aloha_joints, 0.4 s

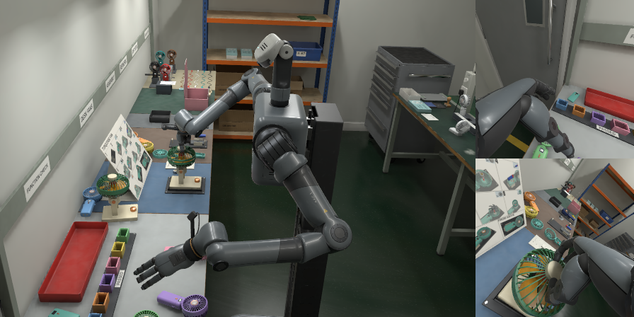R joints 27 92 -59 118 45 -83 132, 460 -486 198, 0 0 -100, 10 -99 0, 18, tips 16 22 107, 26 70 108, 6 45 64, -13 42 57. L joints -42 30 31 122 -119 43 -145, 395 404 233, 45 -46 -76, -71 -70 1, 96, tips 17 13 122, 29 -106 123, 6 -107 125, -18 -107 121. Torso joints 777. Base. Camera 143 1462 1128, 2 -90 -44, -100 -5 4
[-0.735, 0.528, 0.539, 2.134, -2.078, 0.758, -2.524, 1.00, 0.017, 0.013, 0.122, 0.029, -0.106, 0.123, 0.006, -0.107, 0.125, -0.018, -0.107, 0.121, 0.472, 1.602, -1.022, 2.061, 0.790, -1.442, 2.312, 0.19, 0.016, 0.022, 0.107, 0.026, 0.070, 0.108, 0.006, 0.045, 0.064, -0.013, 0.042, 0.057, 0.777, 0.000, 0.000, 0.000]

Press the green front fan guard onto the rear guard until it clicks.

[-0.735, 0.528, 0.539, 2.134, -2.078, 0.758, -2.524, 1.00, 0.017, 0.013, 0.122, 0.029, -0.106, 0.124, 0.006, -0.107, 0.125, -0.018, -0.107, 0.121, 0.466, 1.587, -1.028, 2.048, 0.777, -1.437, 2.315, 0.03, 0.017, 0.030, 0.105, 0.025, 0.061, 0.105, 0.006, 0.045, 0.064, -0.013, 0.042, 0.057, 0.777, 0.000, 0.000, 0.000]
